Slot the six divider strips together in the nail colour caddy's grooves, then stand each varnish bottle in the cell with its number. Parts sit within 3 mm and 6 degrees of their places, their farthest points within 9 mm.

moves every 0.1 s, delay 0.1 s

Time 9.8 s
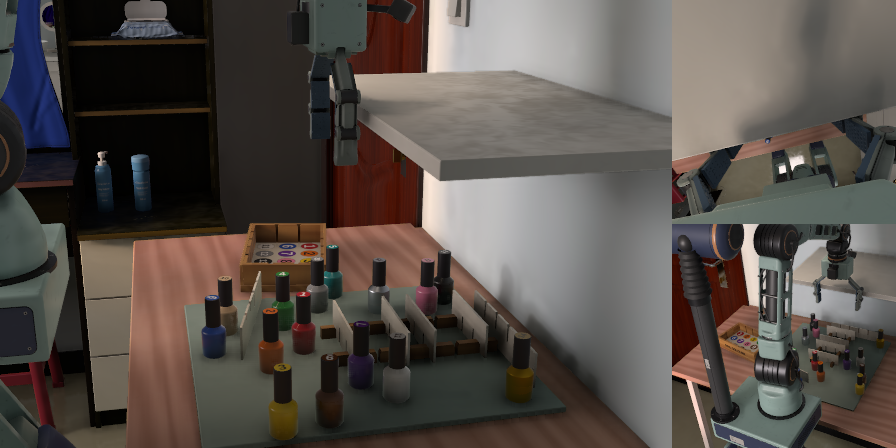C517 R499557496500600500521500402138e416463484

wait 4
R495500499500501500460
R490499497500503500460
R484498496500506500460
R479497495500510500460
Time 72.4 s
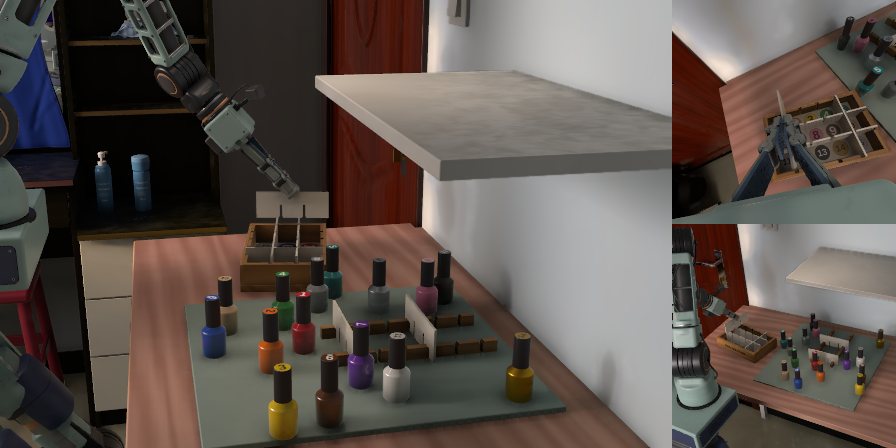C517 R477602620568573500501499400002e403479577

R498502501500499501500
hold
hold
hold
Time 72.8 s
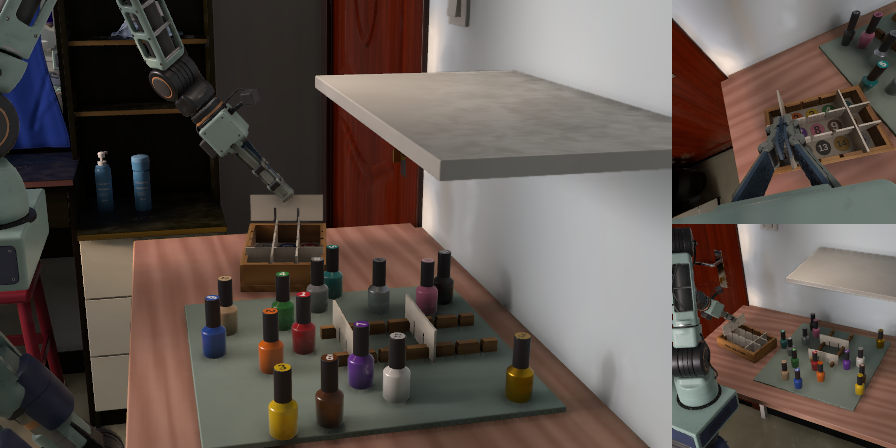C517 R476602621567574501502499400002e403479576

hold
R501501500
R501502500500500501500
R501504500501500502500
R501505499501500502500
R501505499500500502500
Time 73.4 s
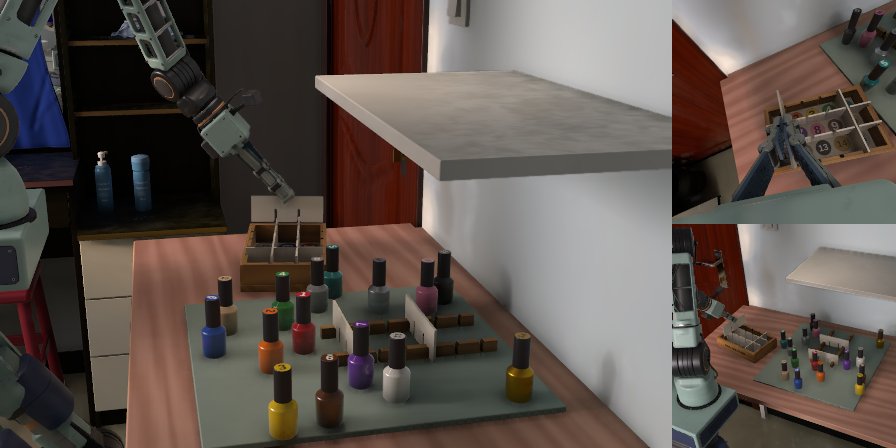C517 R476604621566576502502500400002e404480576

R501505500
R500505500500500501500
R500505500500500501500
R499505500
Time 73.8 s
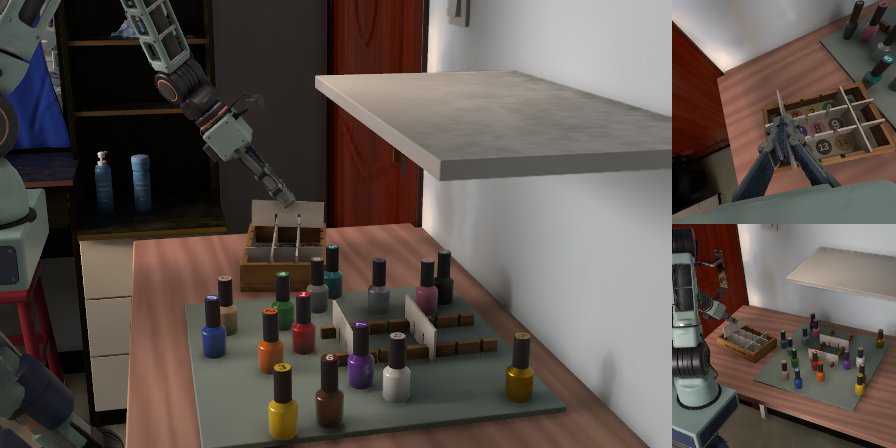C517 R476606621564577501502500400002e405481577

R499505500
R500504500
R501503500
R502502500
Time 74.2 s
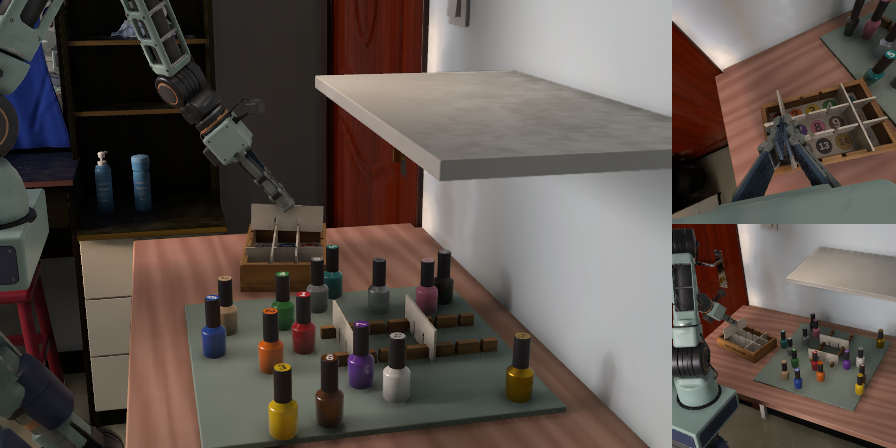C517 R476608621564577501502500400002e406481578

R501502500
R500502500
R500503500500500499500
R499504500500500498500
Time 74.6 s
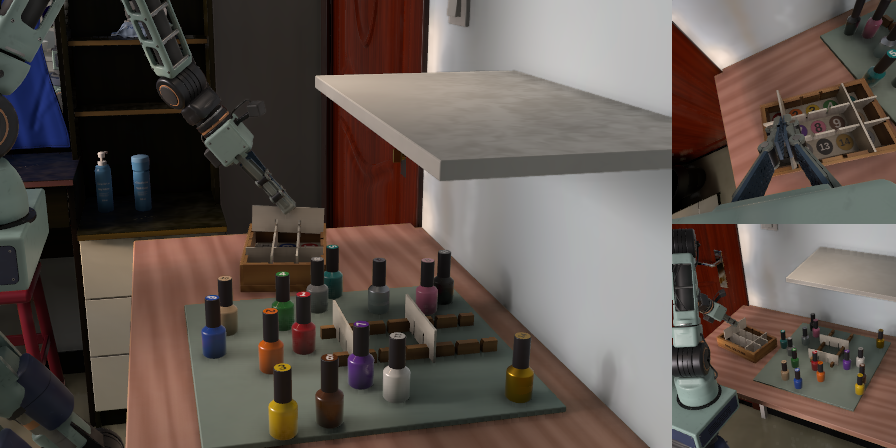C517 R477608621564577501502500400002e407482579

R499504500500500497500
R499504500500500497500
R499504500
R499505500500500499500
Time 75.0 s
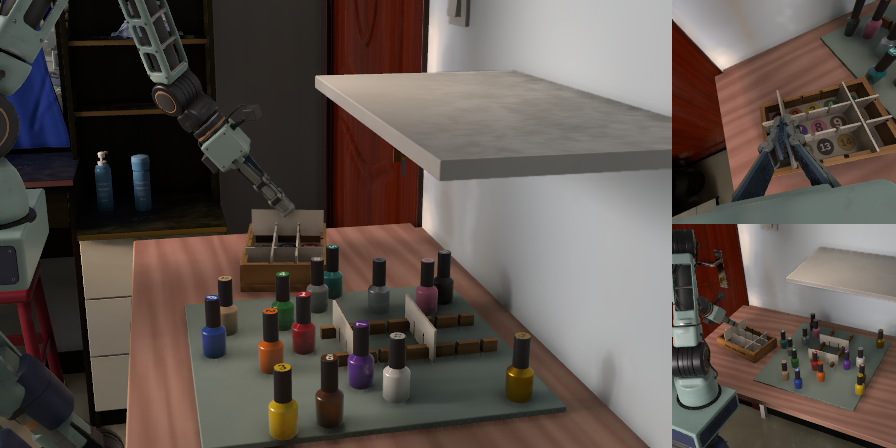C517 R476610621567574501503500400002e407483581

R499506500
R499506500
R500506500
R500506500
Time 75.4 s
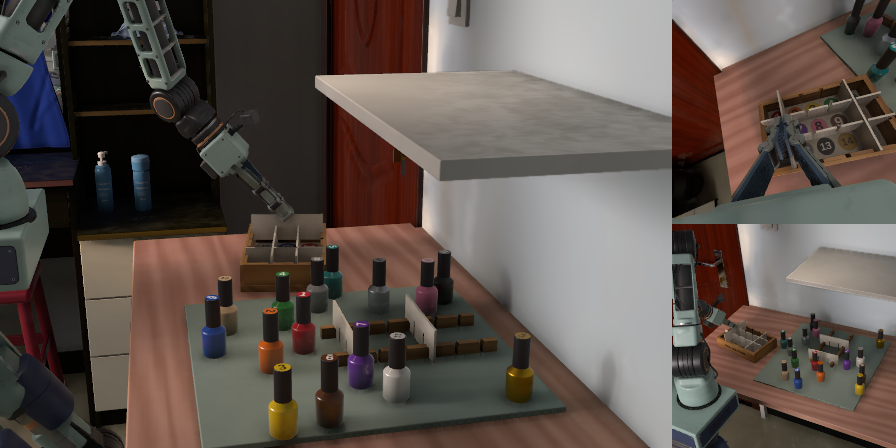C517 R476613621568574502503500400002e409485582

R500506500
R500506500
R500506500
R500506500
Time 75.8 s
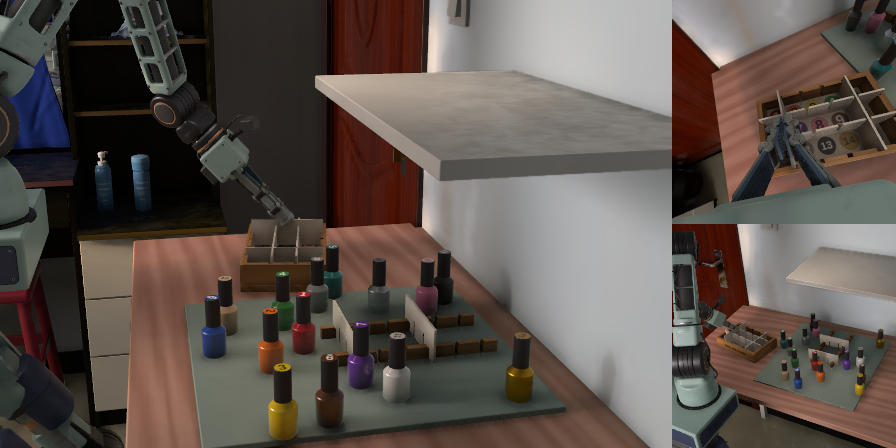C517 R476615621568574502503500400002e410486583

R500506500
R500506500
R500506500
R500505500
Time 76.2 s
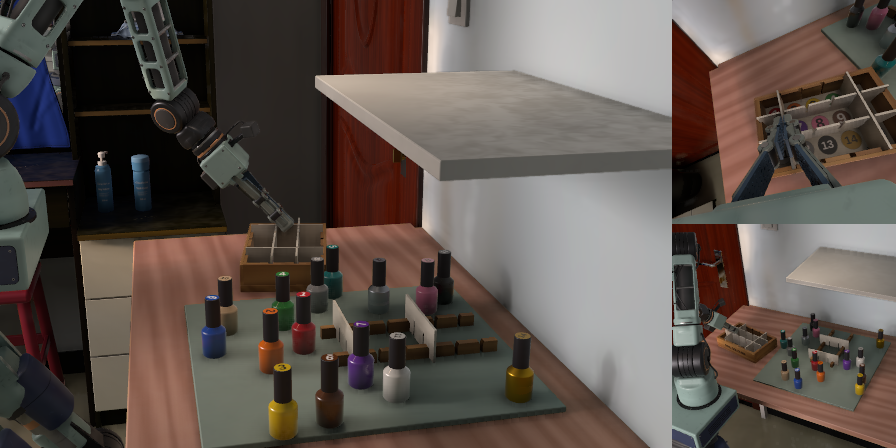C517 R476617621568574502503500400002e411487584

hold
hold
R500503500
R500501500500499500510
R500501500500499500507
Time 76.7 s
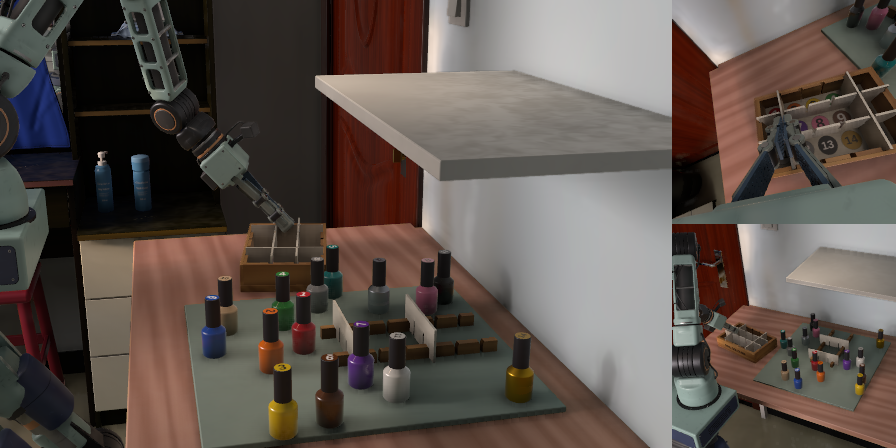C517 R476617621568573502503500400011e411487584

hold
hold
R500498500
R500493501
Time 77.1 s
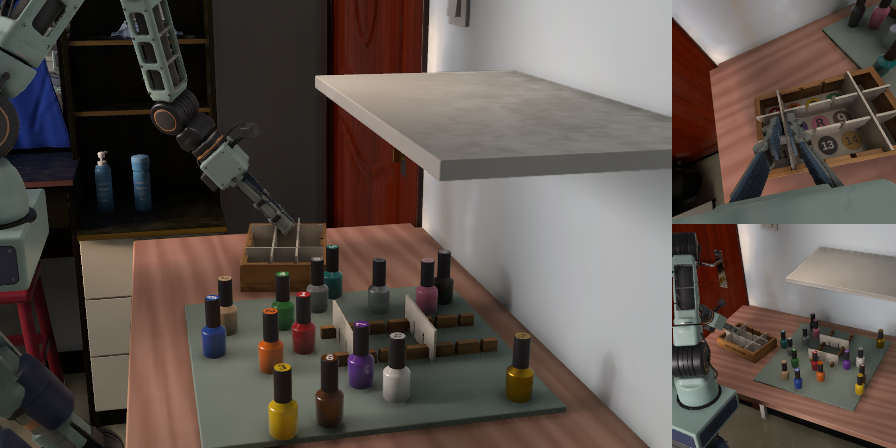C517 R476617621568573502503500400013e411487584

R500487500
R502484497500502500500
R505485491500504500508
R511487482500509500500
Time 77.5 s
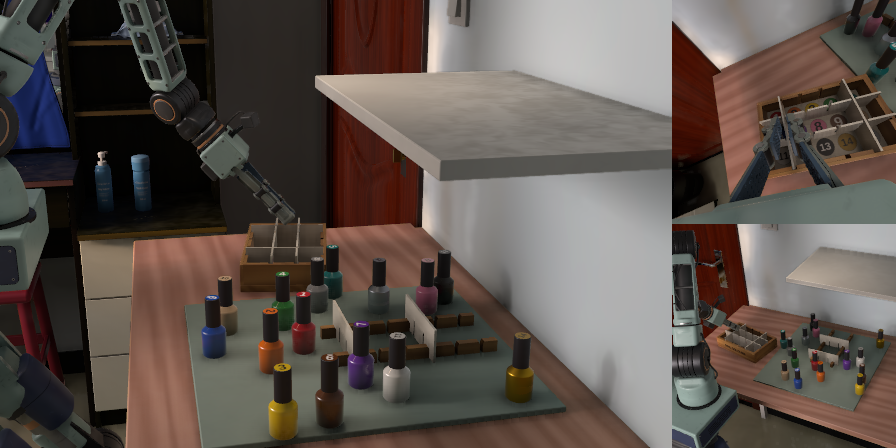C517 R477611619568573500501500400016e408484581

R517488472500513500500
R520490467499515500500
R522491464499516500500
R523493462500517500500
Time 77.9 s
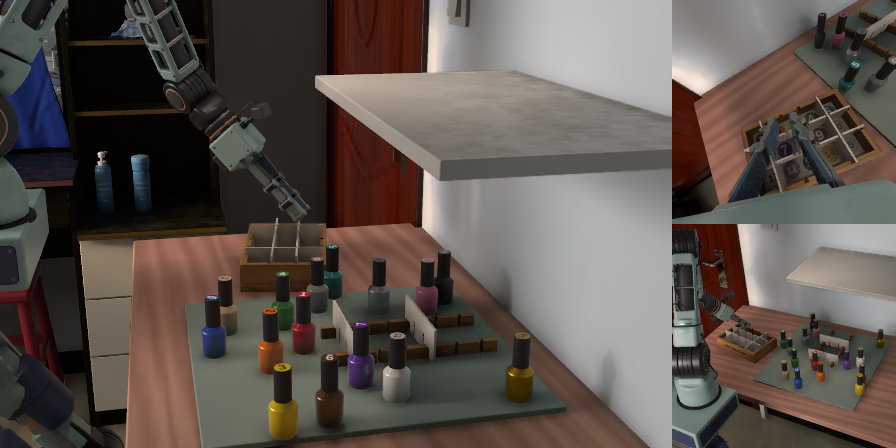C517 R486606603566574483476499403021e409482577

R523495463500516500500
R523495462500516499500
R524495462500516499500
R524496461500516500500
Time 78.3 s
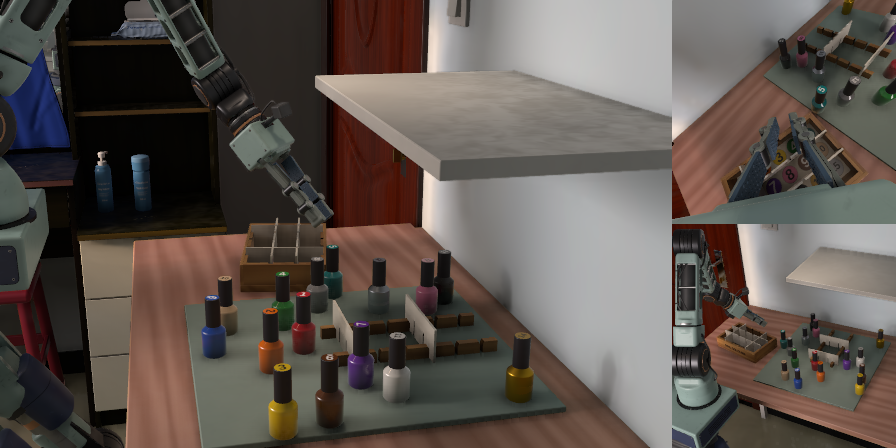C517 R496604586560573468453500412021e413483574

R524497460500517500500
R522497462500516500500
R523497462499516500500
R523498462500516500500
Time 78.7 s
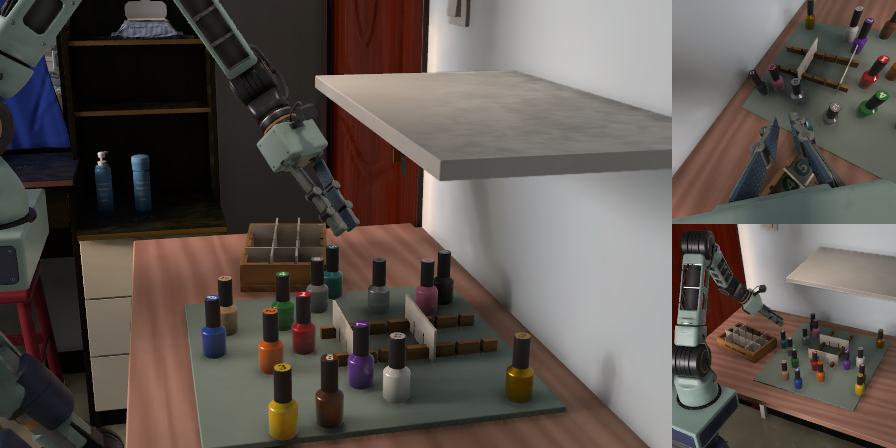C517 R505602572551574456435500424021e419486571

R523499461500516499500
R523500461500516499500
R523501462500516500500
R522503463500515500500e523518489
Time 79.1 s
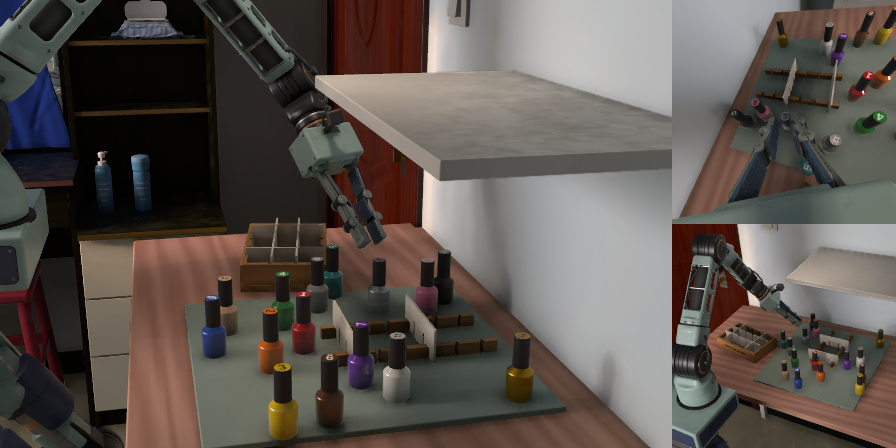C517 R515602555539574445418500442021e428492568

R522504463499515500500e524520489
R522507463500516499500e525524491
R521510465500516499500e525527491
R519513466500515500500
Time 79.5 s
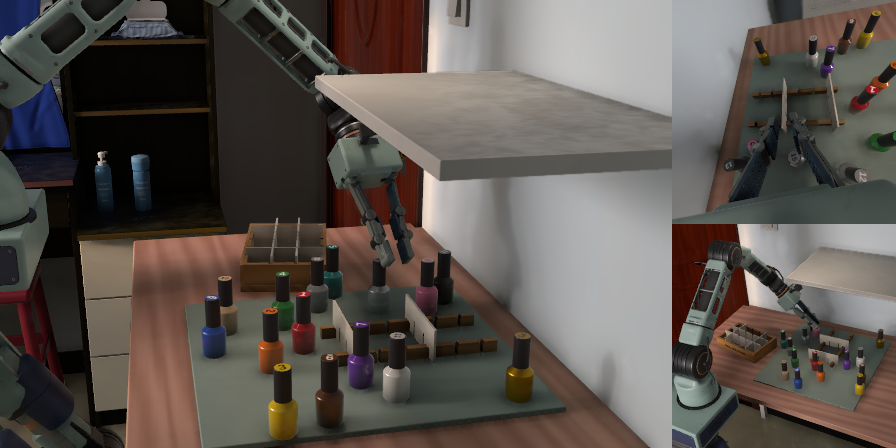C517 R525606537522574436406500467021e439503563

R517515469500514500500
R512514478500509499500
R507511487499505499500
R503505495
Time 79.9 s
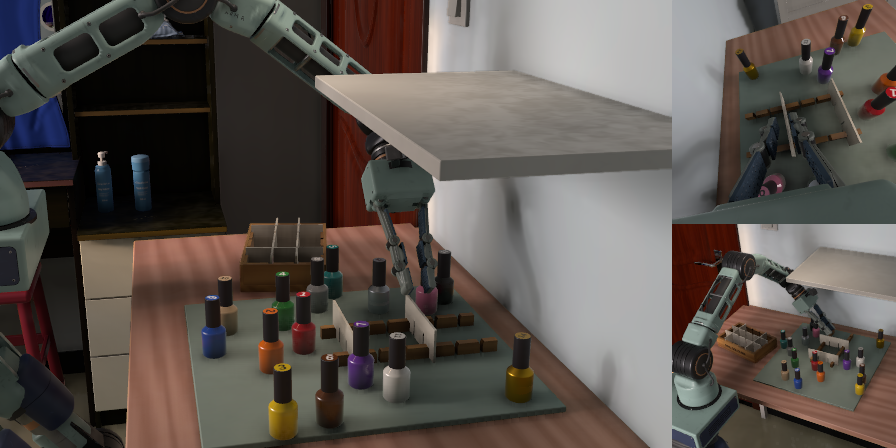C517 R530611528514573434402500479021e447513561

hold
hold
hold
R500505498
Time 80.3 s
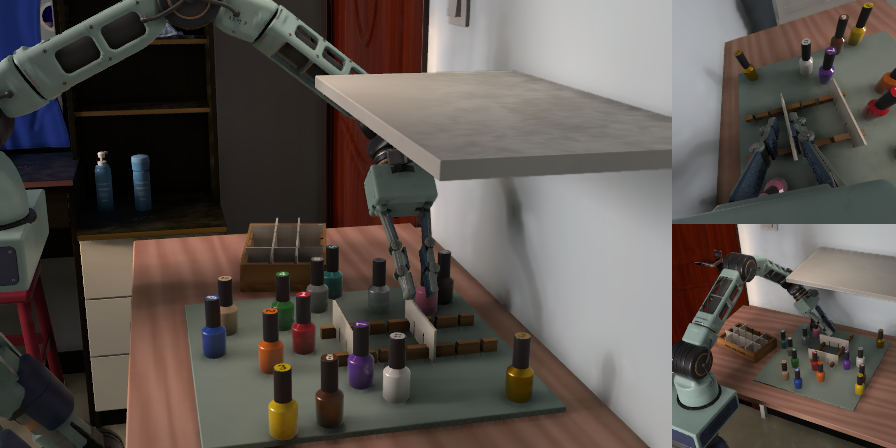C517 R530612528515573434402500478021e447514561

R500510495
R501513494501500500500
R501513494
R501510495
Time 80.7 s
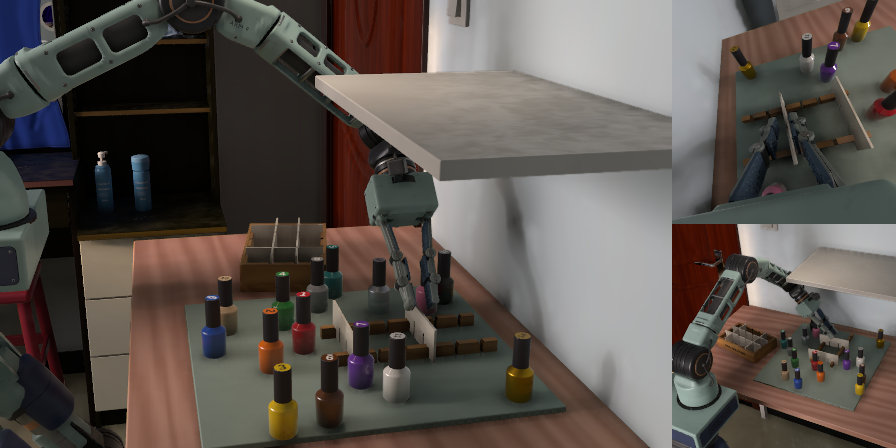C517 R530617526515574434402500479021e448516560

R501506498
R500502499
R500501500
R500500500
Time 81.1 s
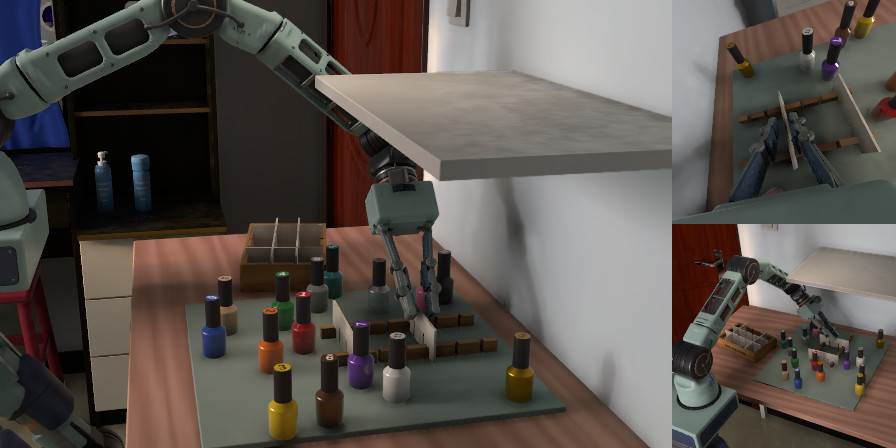C517 R530618525515574434402500478021e449517560

R500500500500500500479
hold
hold
hold
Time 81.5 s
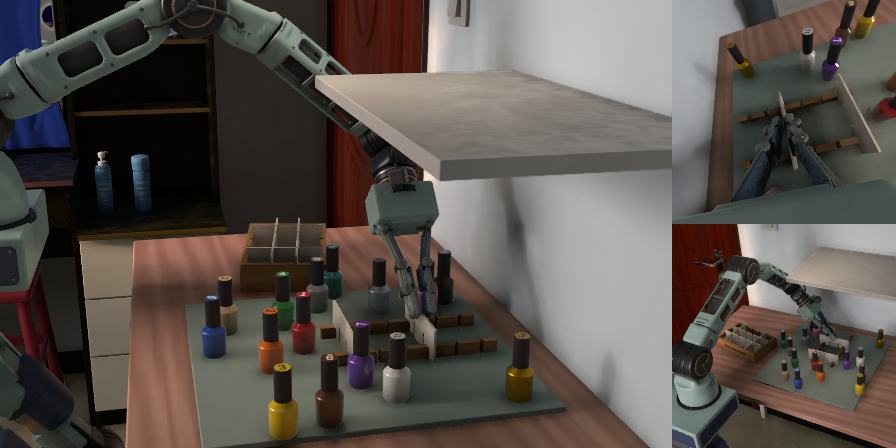C517 R530618525515574434402500478003e449517560

hold
hold
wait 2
R500493501
R501485501
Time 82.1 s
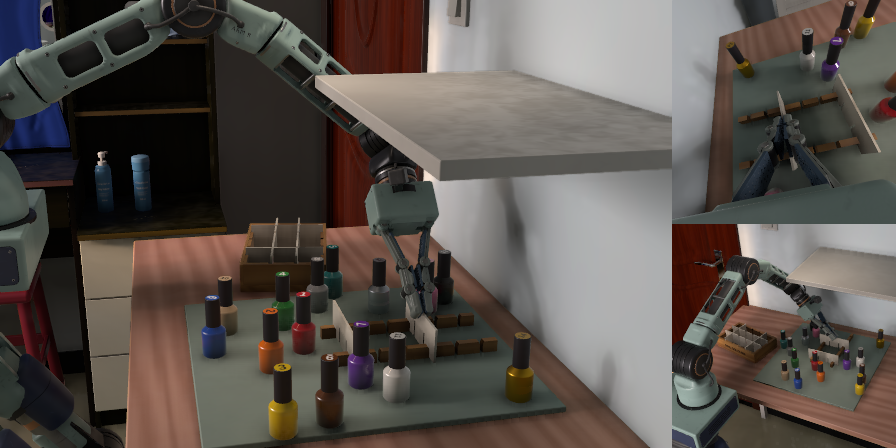C517 R530618525515574434402500478002e448516560

R501480502500499500500
R501481504500498500500
R500481514500495500500
R500481525500491500500
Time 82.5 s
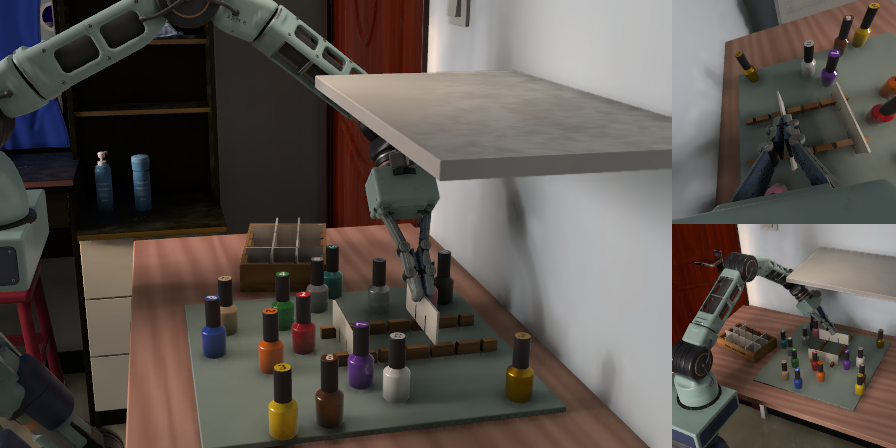C517 R530610527516574435403500476002e445511560

R498481534499487500500e485479508
R495482538499485500500
R491483540500484500500
R487486539501484500500
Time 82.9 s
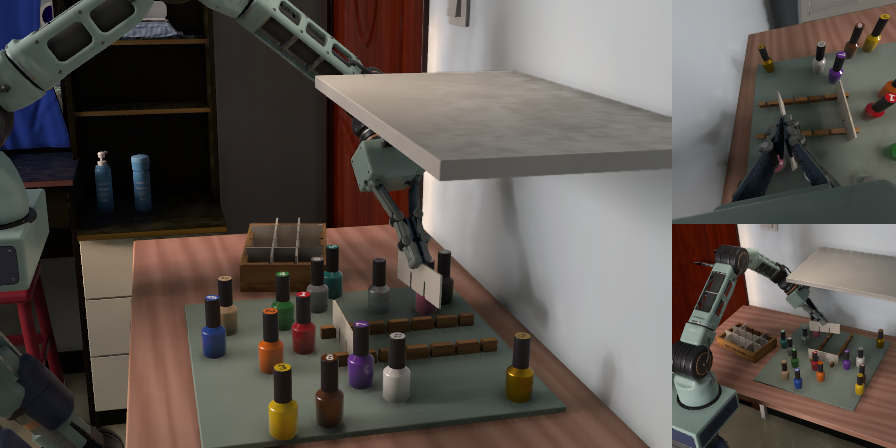C517 R528601544531573440411500454002e437501564

R483488537500484501500
R479490536500485501500
R475492537500484500500
R472493535500484500500
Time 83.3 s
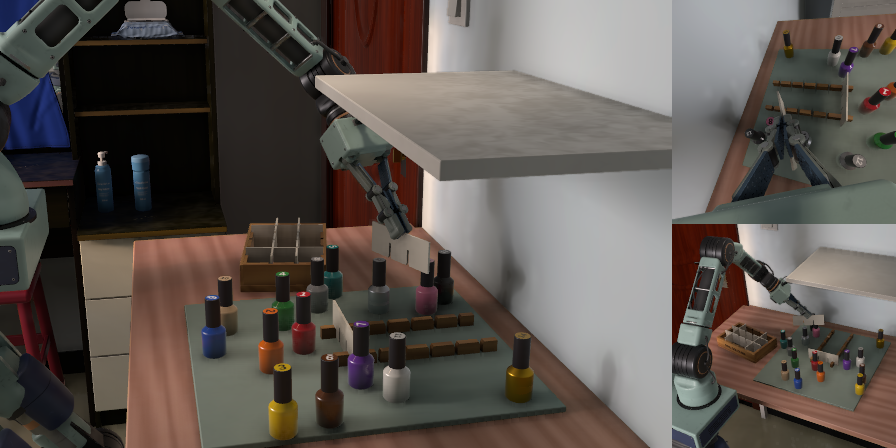C517 R520597560545573449425500434002e426491567

R470495534500484500500e474480500
R470497533500484501500
R470498533500484501500
R469499534500484500500
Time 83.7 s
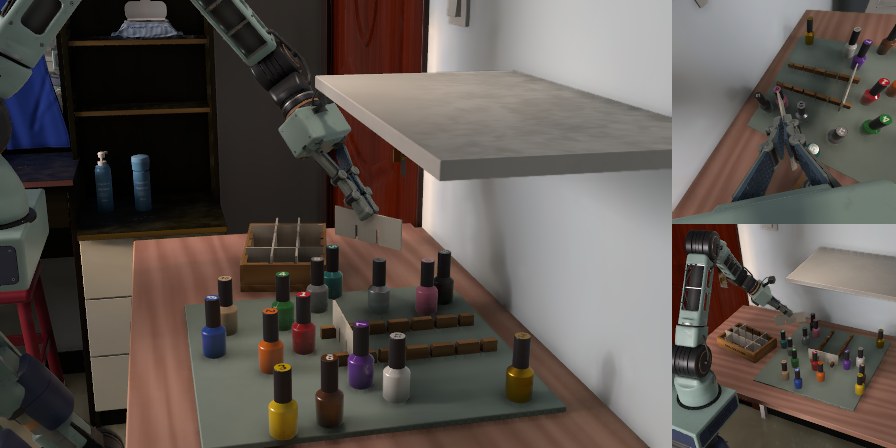C517 R508595573555573460441500419002e415483568

R469501534500483500500
R470502533500483501500
R470503533500483501500
R471504533500484501500
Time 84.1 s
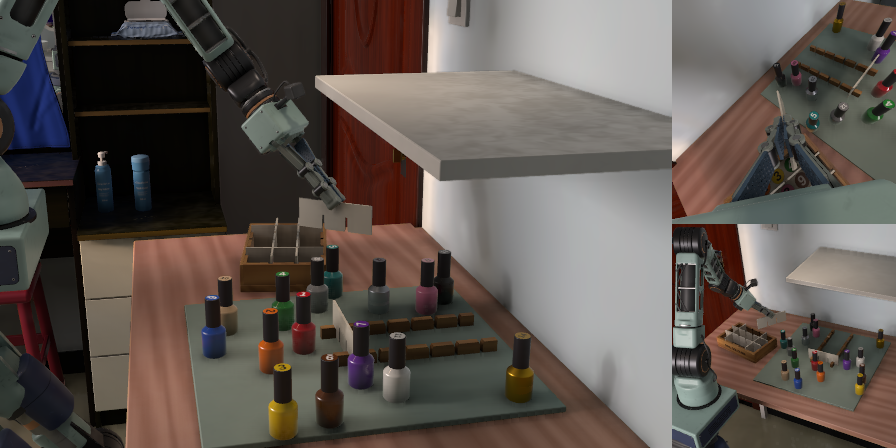C517 R495595588563573475464500407002e406478568

R472505533500483501500
R472507532500483500500
R473508531500484500500
R475510529500485501500
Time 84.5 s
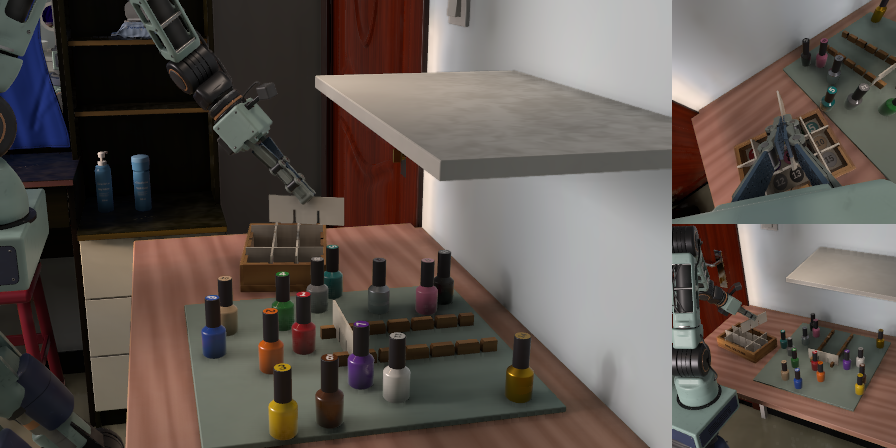C517 R483598602568573492489499401002e401476570

R483511520500490501500
R490510511501494501500
R497506505
R499502501500499500500
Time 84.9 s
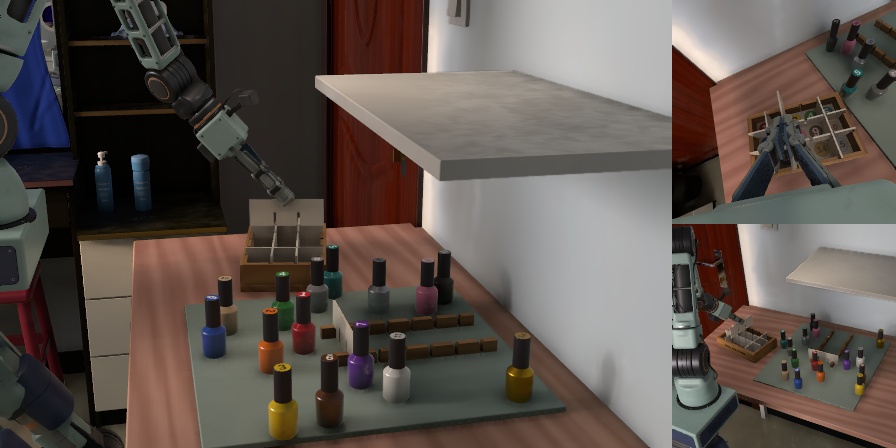C517 R476602610567574501502500400002e401477571

hold
hold
hold
R501501500500500501500
R501503500500500502500
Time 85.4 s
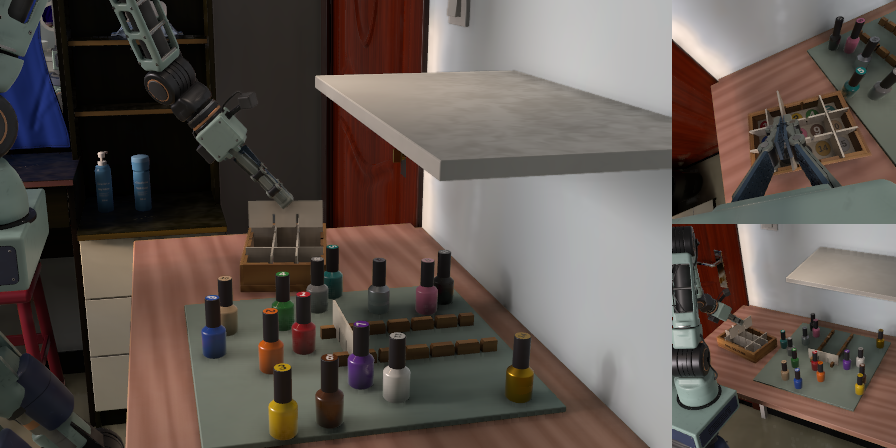C517 R476602610567574501503499400002e401477571

R502505499500500502500
R502505499500500502500
R501505500500500502500
R500505500500500502500
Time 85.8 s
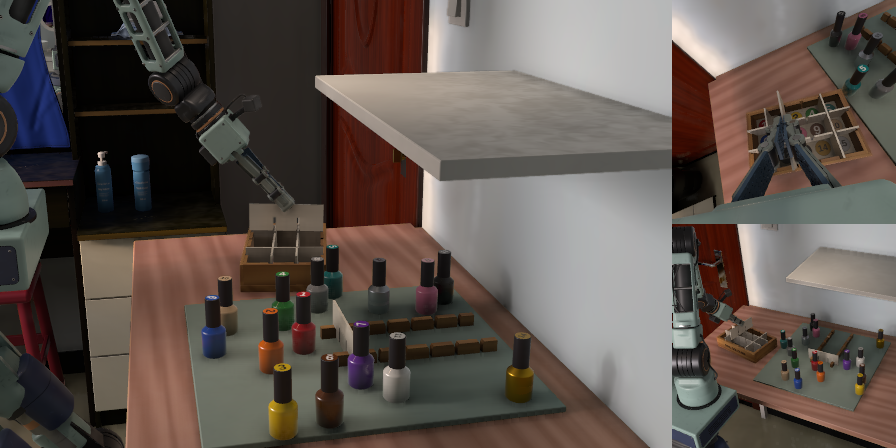C517 R477604610565576501503499400002e403478572

R500505500
R500505500500500501500
R499505500
R499504500
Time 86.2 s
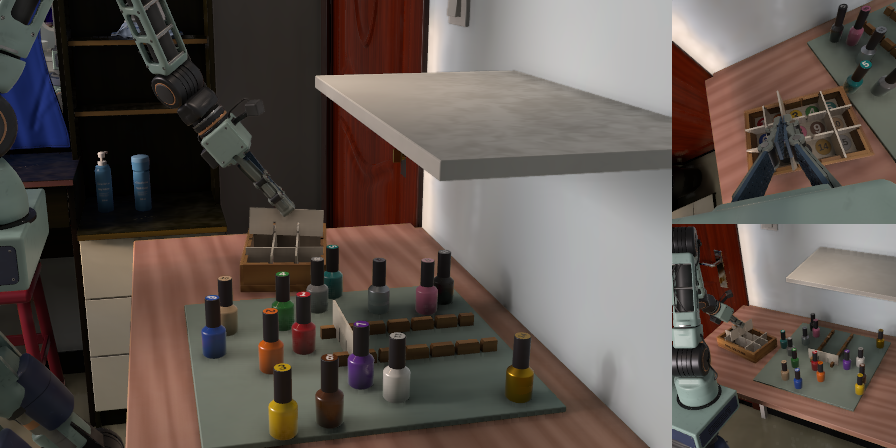C517 R477607610564577501503499400002e404478572

R500503500
R501503500
R502502500
R501502500
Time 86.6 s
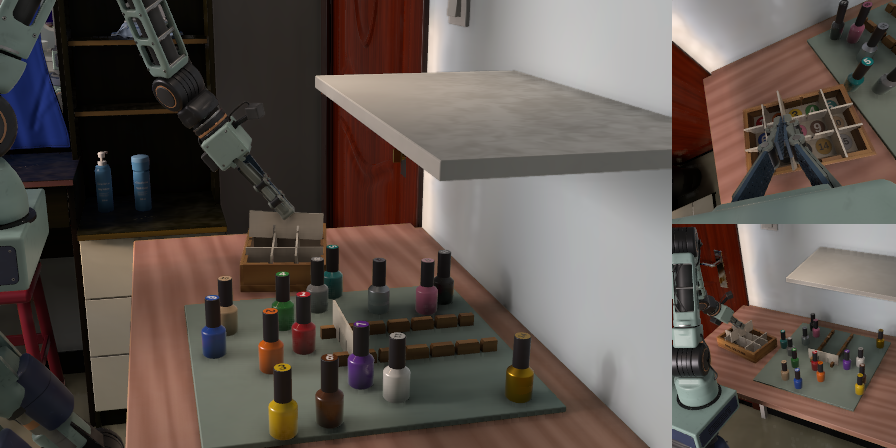C517 R477608610563577501503499400002e405479573

R500502500500500499500
R499503500500500498500
R498503500500500497500
R498504500500500497500
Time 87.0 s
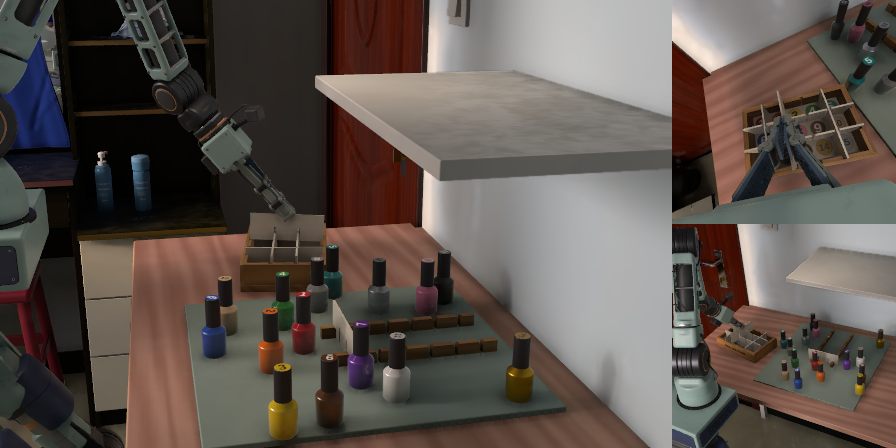C517 R477609610565576501503499400002e406480574

R499504500500500498500
R499505500500500499500
R499505500500500499500
R500506500
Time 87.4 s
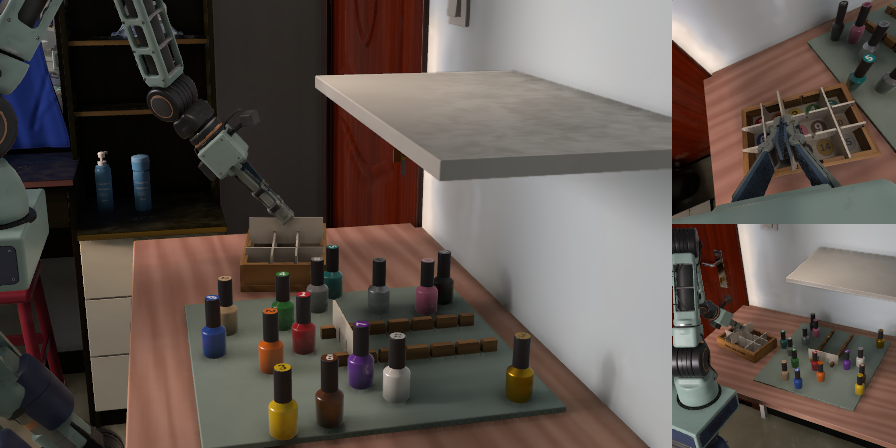C517 R476611610567574501503499400002e407481576

R500506500
R500506500
R500506500
R500506500
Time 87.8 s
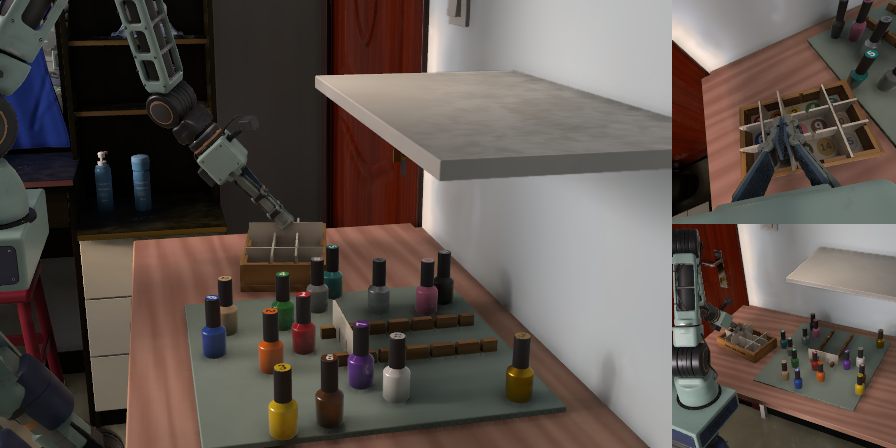C517 R476613610568574501503499400002e409483577

R500506500
R500506500
R500506500
R500505500
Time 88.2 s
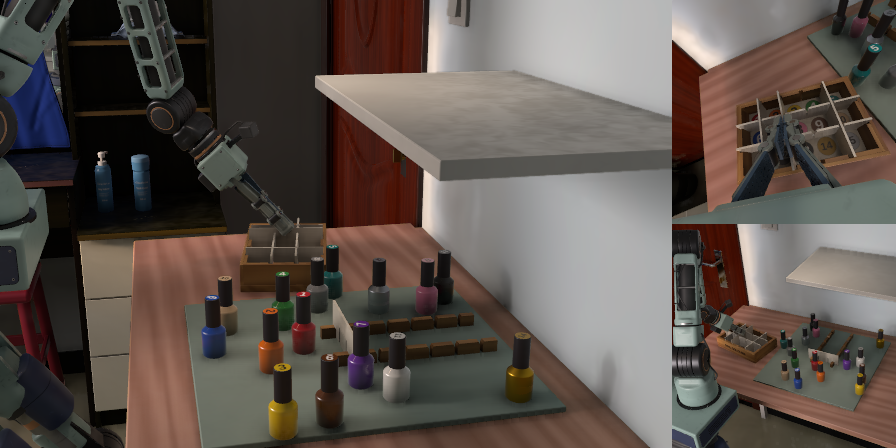C517 R476616610568574501503499400002e411484578

R500505500
R500506500
hold
hold
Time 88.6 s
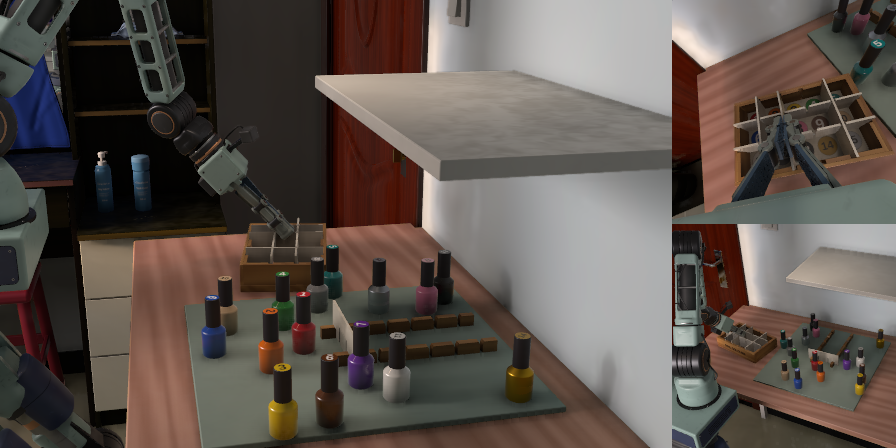C517 R476617610568574502503500400002e412485579

R500502500
R500501500500499500510
R500500500500499500507
R500500500
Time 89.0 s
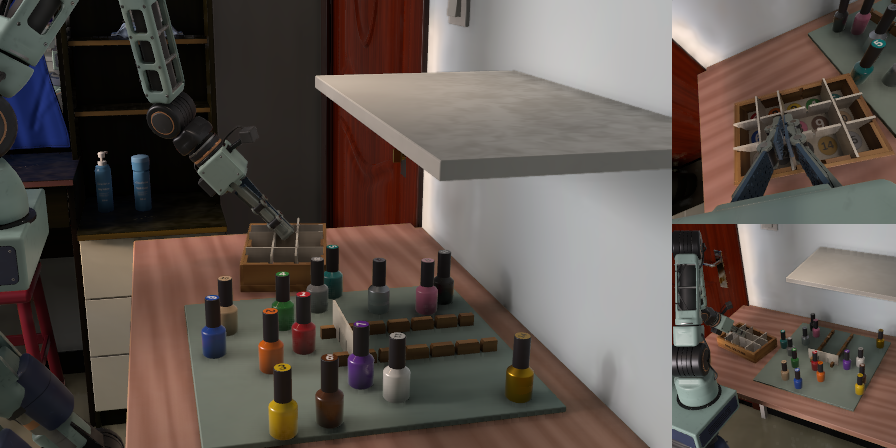C517 R476617610568574502504500400014e412485579

hold
R500499500
R500493500
R500487499500501500500
R501484496500502500500
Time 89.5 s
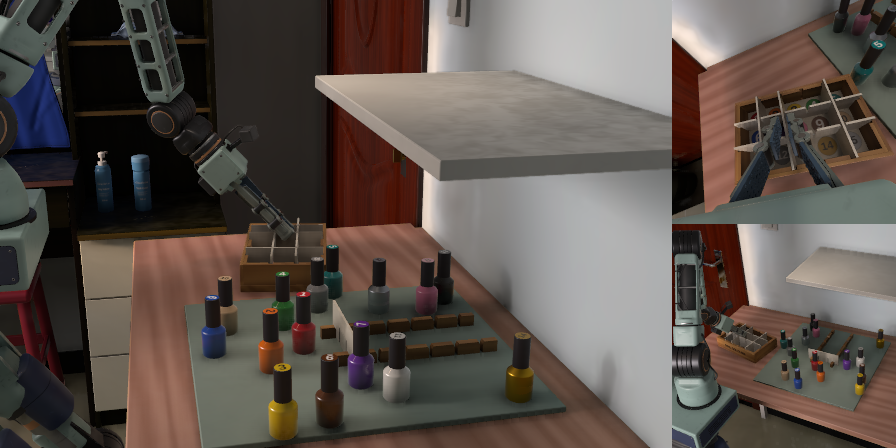C517 R476614610568574502503500400013e410483577

R503485491500505500508
R507485481500510500500
R509485472500514500500
R511486466500516500500
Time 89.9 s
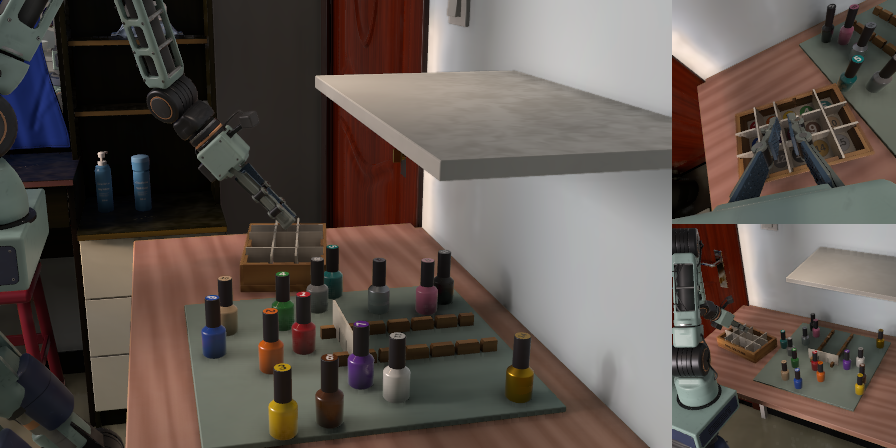C517 R479608602567574493490500401021e406480573

R512488463500518500500
R512491462499518500500
R512492461499518500500
R512494460500518500500
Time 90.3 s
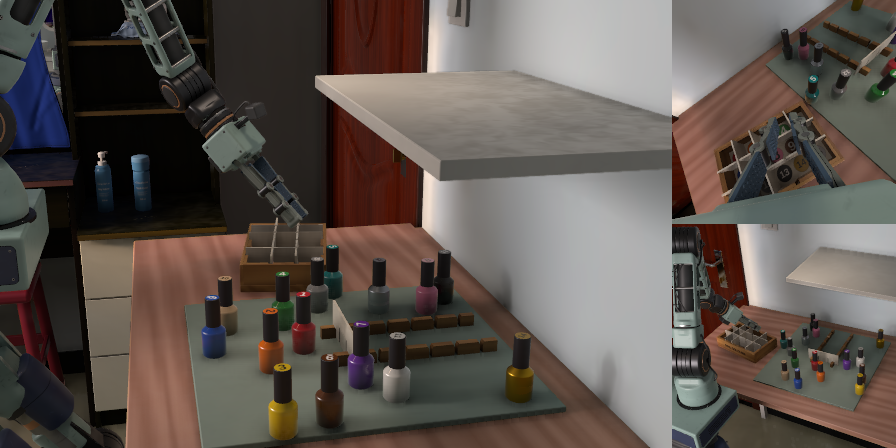C517 R483603588564574477467499406021e405478570

R512496460500517499500
R513497459500518499500
R512499460500518500500
R512501460499518500500
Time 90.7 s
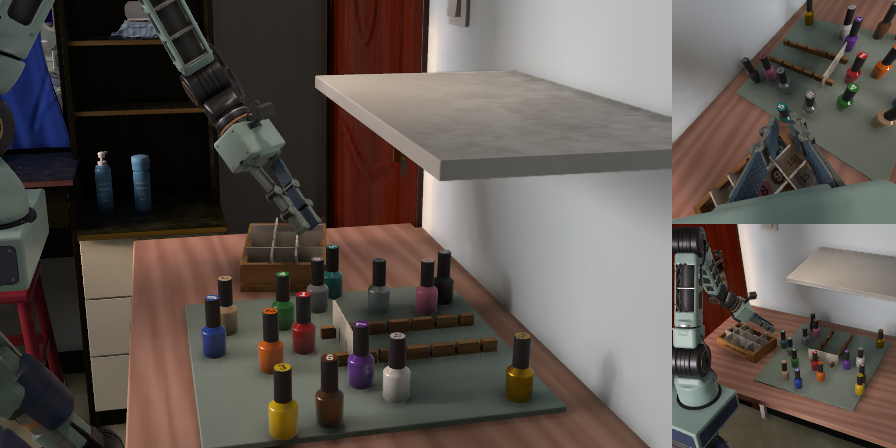C517 R488602570556574462443500418021e409479567

R512503460499517500500
R512504460500517500500
R512505460500517500500
R512506461500517500500
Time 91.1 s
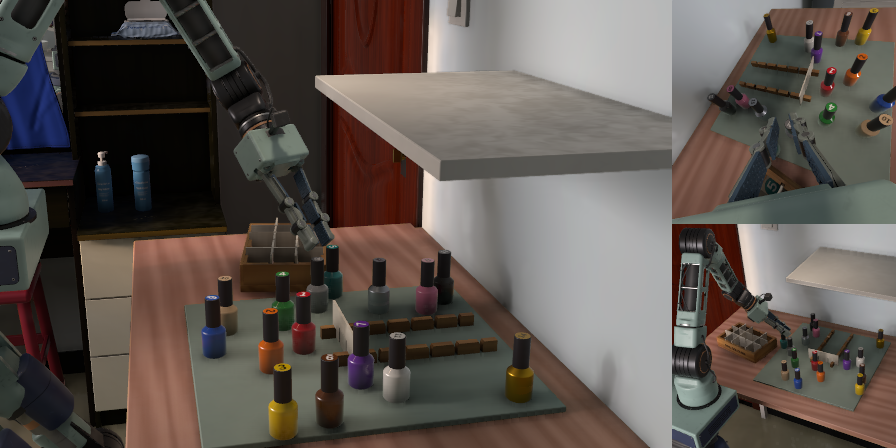C517 R493603552543574448423500436021e416483565

R512508461500518500500
R512508462500517499500
R511508463500517499500
R510509465500517500500e523517489
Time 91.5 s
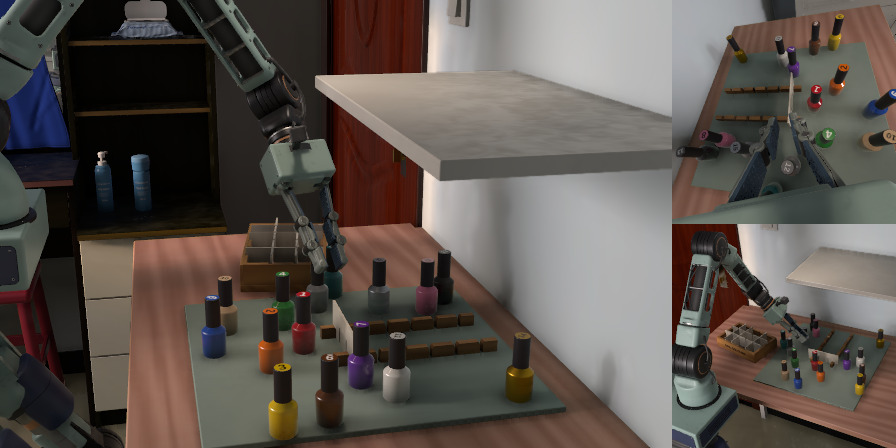C517 R498606535528574439409500458021e425489563

R510511468500515500500
R508511476500510500500
R504509485500506500500
R502505493
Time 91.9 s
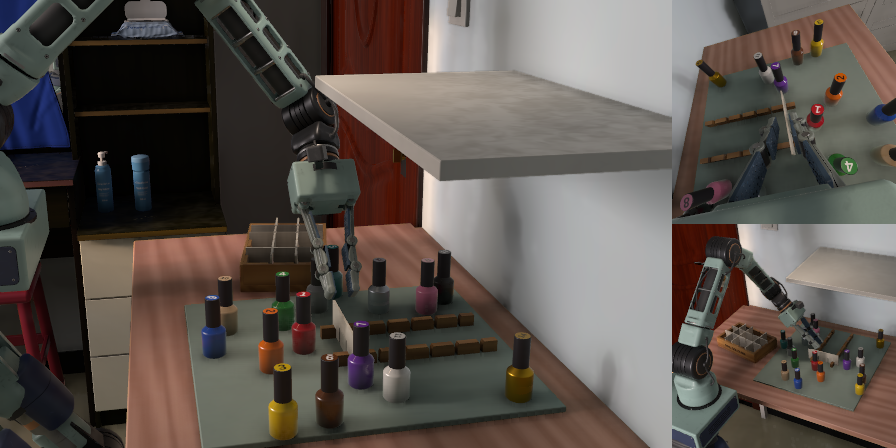C517 R502611523515574434403500477021e433495559

hold
hold
hold
R500505498
